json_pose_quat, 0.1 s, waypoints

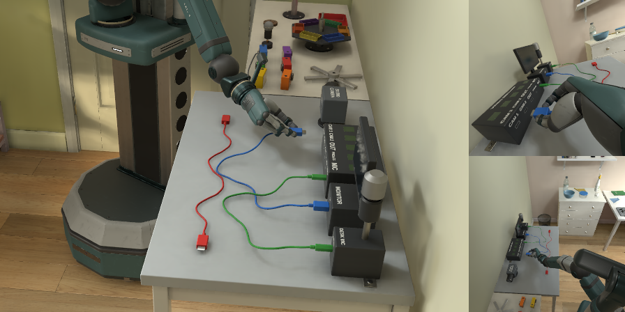R 233 748 68, -37 79 -48, 90 43 1, 7, tips 15 31 124, 16 61 125, 7 45 63. Base. Camera 1370 1352 796, -70 -47 -53, -57 82 3
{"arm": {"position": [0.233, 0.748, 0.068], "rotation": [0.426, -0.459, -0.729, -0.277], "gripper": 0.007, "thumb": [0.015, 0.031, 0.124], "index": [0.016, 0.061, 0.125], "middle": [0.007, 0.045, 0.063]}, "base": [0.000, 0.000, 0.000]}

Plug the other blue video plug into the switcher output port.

{"arm": {"position": [0.282, 0.782, 0.058], "rotation": [0.410, -0.475, -0.725, -0.285], "gripper": 0.000, "thumb": [0.017, 0.048, 0.118], "index": [0.019, 0.045, 0.119], "middle": [0.007, 0.046, 0.063]}, "base": [-0.001, 0.000, -0.001]}
